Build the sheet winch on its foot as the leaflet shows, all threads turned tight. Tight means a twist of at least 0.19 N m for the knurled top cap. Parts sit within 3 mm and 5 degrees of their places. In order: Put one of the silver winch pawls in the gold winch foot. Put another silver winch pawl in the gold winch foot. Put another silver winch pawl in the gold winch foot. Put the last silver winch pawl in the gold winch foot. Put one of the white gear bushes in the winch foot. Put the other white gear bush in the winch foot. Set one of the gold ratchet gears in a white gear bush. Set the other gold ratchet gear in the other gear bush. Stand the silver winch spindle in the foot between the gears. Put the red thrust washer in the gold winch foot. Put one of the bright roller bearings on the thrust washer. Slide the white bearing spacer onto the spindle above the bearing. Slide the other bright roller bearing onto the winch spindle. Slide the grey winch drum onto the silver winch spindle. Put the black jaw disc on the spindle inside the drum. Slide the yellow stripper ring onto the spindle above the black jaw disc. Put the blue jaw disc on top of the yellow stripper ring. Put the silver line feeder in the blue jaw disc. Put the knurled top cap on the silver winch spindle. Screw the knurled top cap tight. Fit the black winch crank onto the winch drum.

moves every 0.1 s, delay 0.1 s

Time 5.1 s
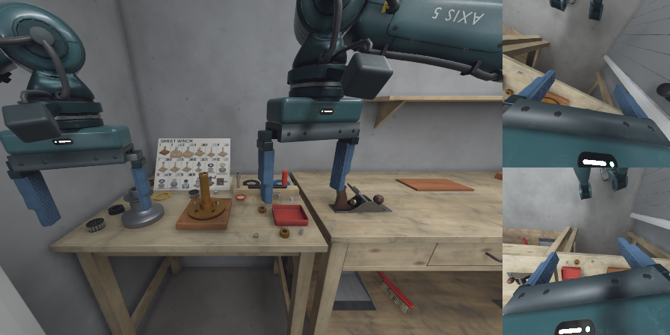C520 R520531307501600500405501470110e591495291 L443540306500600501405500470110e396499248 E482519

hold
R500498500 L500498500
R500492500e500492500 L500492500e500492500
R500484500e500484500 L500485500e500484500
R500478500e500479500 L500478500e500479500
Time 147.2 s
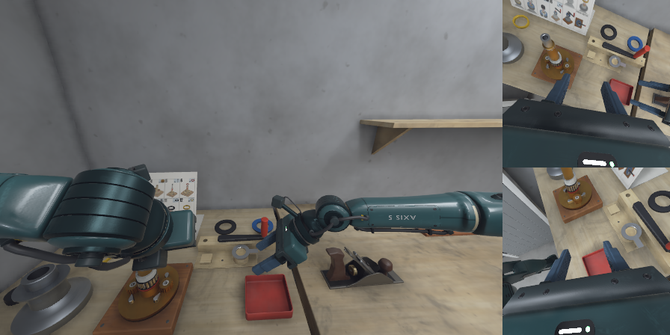C520 R504592332430571511515500599062e612537300 L462565317487577563598500520058e397512264 E482519

hold
hold
hold
L490503500500499500510
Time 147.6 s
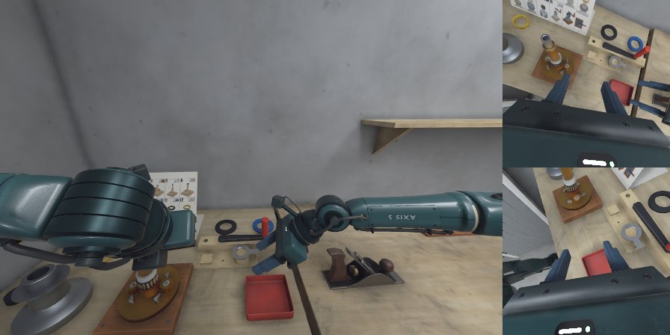C520 R504592332430571511515500599062e611537300 L462565317487577563598500520058e397512264 E482519

L480506500500498500500
L467510500500497500500
L457513500501497500500
L451515499501496500500e469518469
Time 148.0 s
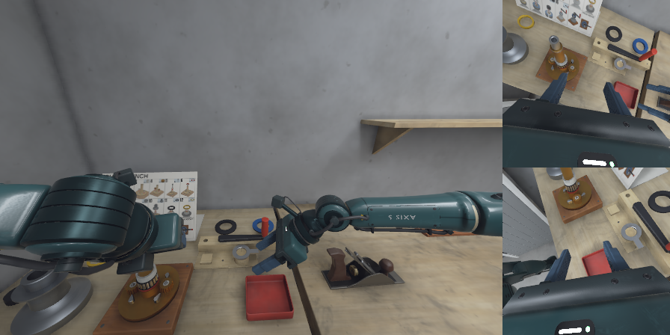C520 R504592332430571511515500599062e612537300 L451568317485577562597500523068e387518257 E482519

L450515499501495500500
L450515499501495500500
L450515499501495500500
L449515500501494501500e480520465
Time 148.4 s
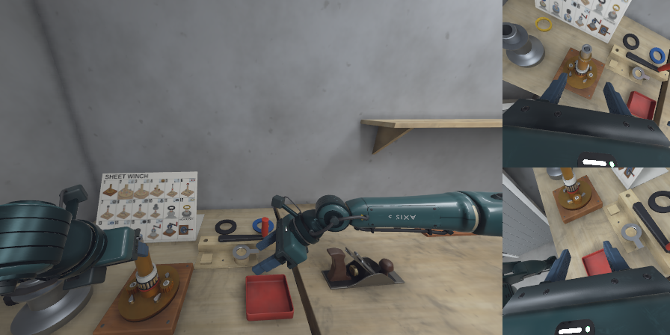C520 R504592332430571511515500599062e612537300 L429575317481576563596500529068e375527241 E482519

L449515500501494501500e485517466
L449515500501494500500
L449515499501494500500
L450515499501494501500
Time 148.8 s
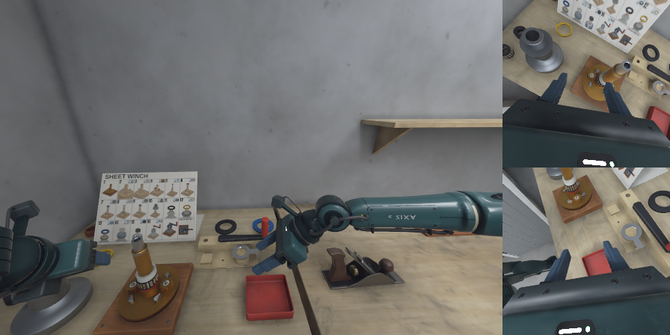C520 R504592332430571511515500599062e612537300 L410580317476575562593500537068e370534230 E482519

L450515499501494501500
L449515500501494500500
L449515500501494500500e498509479
L450515499501493500500
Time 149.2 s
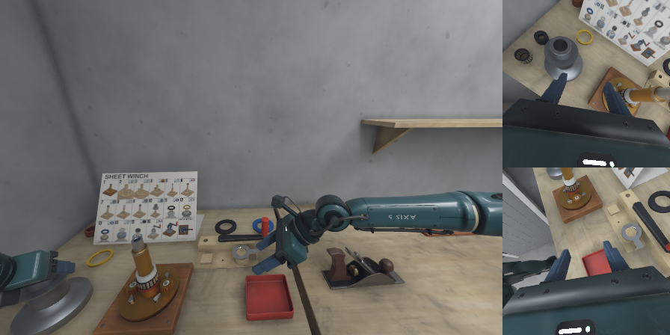C520 R504592332430571511515500599062e612537300 L385588316469574560589500546068e367542216 E482519

L450514499501493501500
L449515499501494501500
L450515500501494501500
L450515500501494501500
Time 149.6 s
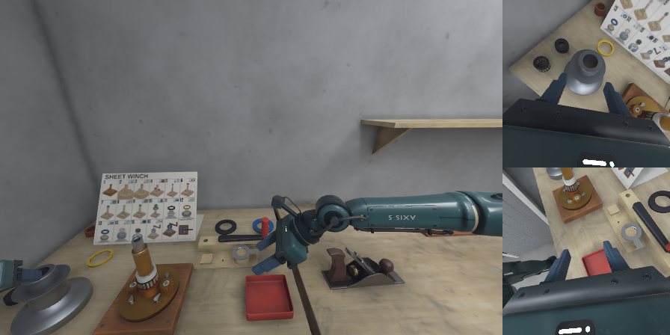C520 R504592332430571511515500599062e612537300 L365594316464573558585500553068e367545212 E482519

L449515499501494500500
L451516499501495500500
L452520499501495501500e500501507
L457527500501495501500e500500512
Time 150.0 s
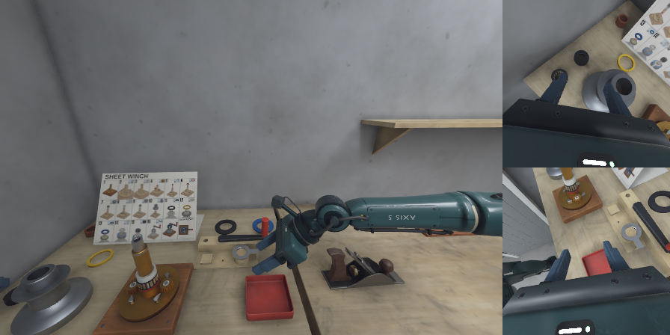C520 R504592332430571511515500599062e612537300 L341602316458572555580500560068e367547212 E482519

L463533500501495501500e500502516
L473539500501495501500
L483540500501496500500
L492533500500497500500
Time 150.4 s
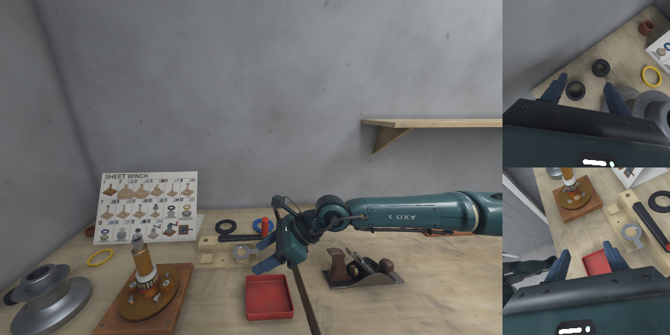C520 R504592332430571511515500599062e612537300 L327615315454571553576500565068e367548218 E482519

L498522500
L500511500
hold
L501500501500499500500
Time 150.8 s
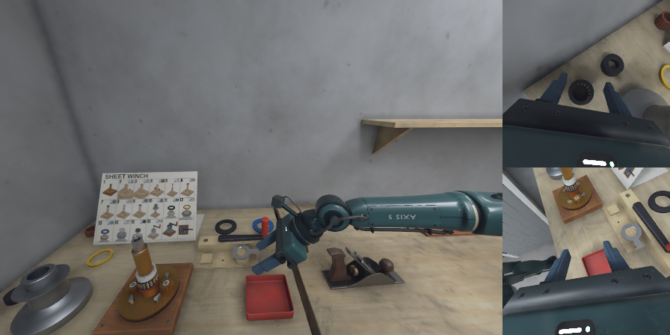C520 R504592332430571511515500599062e612537300 L325625315453571552574500567068e367551222 E482519

hold
hold
L501504496
L502509493
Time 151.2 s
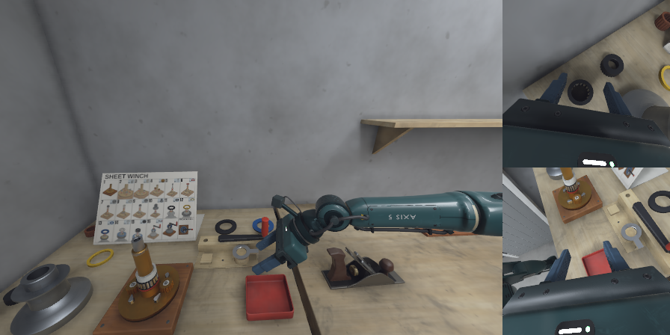C520 R504592332430571511515500599062e612537300 L325625315452571552573500568068e367551222 E482519

L502514493
L501516497
L500515499
L500511500
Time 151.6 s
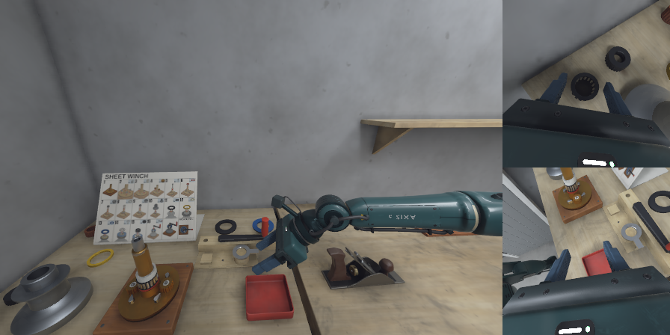C520 R504592332430571511515500599062e612537300 L326631313452571552573500568068e367553222 E482519

L500506500
hold
hold
L500500500500500500460
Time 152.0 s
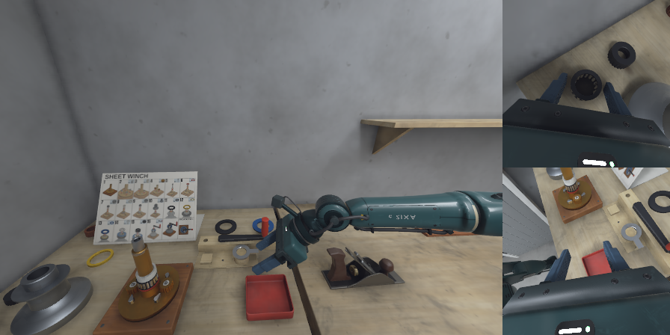C520 R504592332430571511515500599062e612537300 L326634313452571552573500568068e368554223 E482519

L500500500500500500460
L500500500500500500460
L500500500500500500460
L500500500500500500490
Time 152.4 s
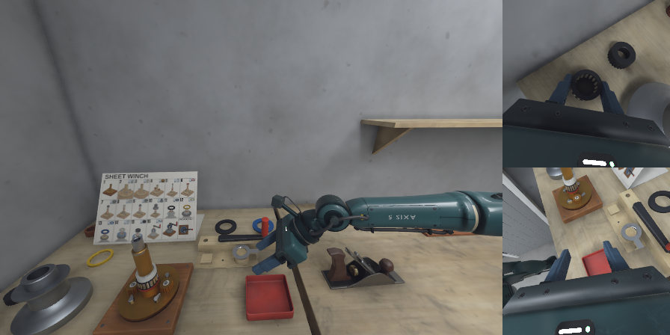C520 R504592332430571511515500599062e612537300 L326634313452571552573500568051e368554223 E482519

L500500500500500500490
L500500500500500500490
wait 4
L500490500500501500500
L501479500500502500500
L506466499500505500500e498486483
L513458500500508500500
